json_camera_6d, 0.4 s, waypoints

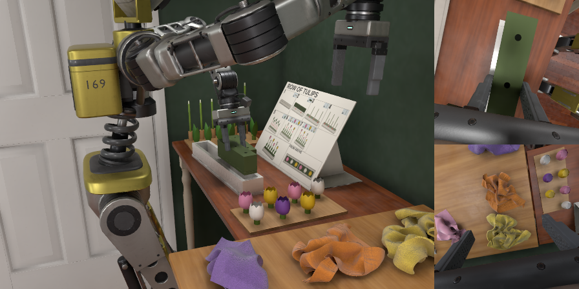R 271 -120 841, -4 96 28, -29 -28 91, 110. L 58 5 1349, 14 99 7, -92 16 -36, 44. Base. Camera 546, -4 -95 -31
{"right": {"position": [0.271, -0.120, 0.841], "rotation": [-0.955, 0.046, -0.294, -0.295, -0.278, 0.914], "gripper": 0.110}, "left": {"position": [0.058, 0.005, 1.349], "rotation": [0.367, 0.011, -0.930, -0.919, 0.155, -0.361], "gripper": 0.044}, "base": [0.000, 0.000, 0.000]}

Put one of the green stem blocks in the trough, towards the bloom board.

{"right": {"position": [0.271, -0.120, 0.841], "rotation": [-0.955, 0.046, -0.293, -0.294, -0.278, 0.914], "gripper": 0.110}, "left": {"position": [0.060, 0.019, 1.353], "rotation": [0.367, 0.011, -0.930, -0.919, 0.156, -0.361], "gripper": 0.034}, "base": [0.000, 0.000, 0.000]}
